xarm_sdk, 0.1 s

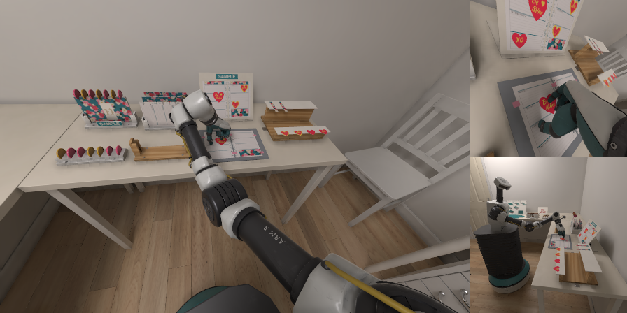R 688 -237 802, -3 7 -100, 38 -92 -8, 27, tips 15 20 124, 14 80 125, 7 44 74, -10 40 66, -22 39 59. Base. Head -26 34. Camera 177 -41 1262, 60 -36 -71, -43 -90 9
arm.set_servo_cartesian([688.3, -237.4, 801.9, -175.3, 0.0, 22.2])
arm.set_gripper_position(237)
arm.move_thumb(14.8, 19.8, 124.2)
arm.move_index(14.0, 79.5, 125.3)
arm.move_middle(6.5, 43.6, 73.8)
arm.move_ring(-10.1, 40.2, 66.2)
arm.move_little(-21.6, 39.3, 59.3)
base.move(0.0, 0.0, 0.0)
head.move(-25.9, 34.3)

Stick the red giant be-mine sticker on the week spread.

arm.set_servo_cartesian([691.1, -225.4, 799.8, -175.1, 0.0, 22.3])
arm.set_gripper_position(212)
arm.move_thumb(14.7, 19.9, 124.3)
arm.move_index(15.0, 73.5, 125.3)
arm.move_middle(6.5, 43.7, 73.9)
arm.move_ring(-10.1, 40.2, 65.7)
arm.move_little(-21.6, 39.3, 58.7)
head.move(-25.8, 34.3)
